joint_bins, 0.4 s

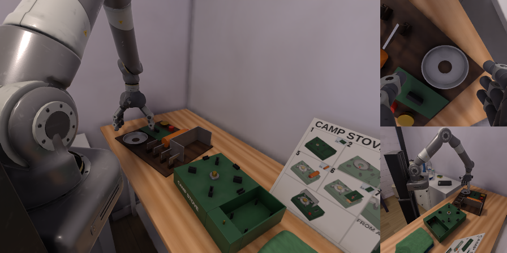R joints 4 40 11 102 -22 46 -90, 608 46 94, -1 1 -100, 0 100 1, 134, tips 0 -80 176, 30 77 178, 0 77 178, -30 77 178. Torso joints 816. Base. Camera -157 -255 508, 89 4 -46, 7 -100 5

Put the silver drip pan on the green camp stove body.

125 138 127 125 128 119 134 224 128 128 128 128 128 128 128 128 128 128 128 128 128 128 128 128
